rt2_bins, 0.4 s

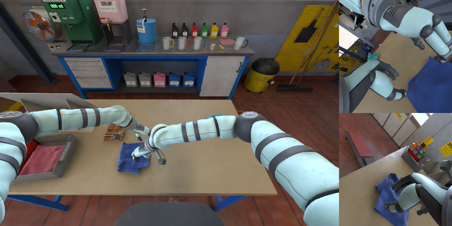R 342 124 922, 0 0 -100, 0 100 0, 36, tips 13 15 105, 18 63 106, 3 64 105. L 449 126 922, 1 0 -100, 0 100 0, 37, tips 13 -15 104, 18 -64 105, 3 -64 105. Base. Head 0 45. Camera 87 1 1504, 69 0 -72, 0 -100 0

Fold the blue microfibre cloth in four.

0 131 130 113 128 128 128 145 128 129 128 128 128 128 128 128 128 122 131 113 128 130 128 151 128 127 128 128 128 128 128 128 128 128 128 128 128 128
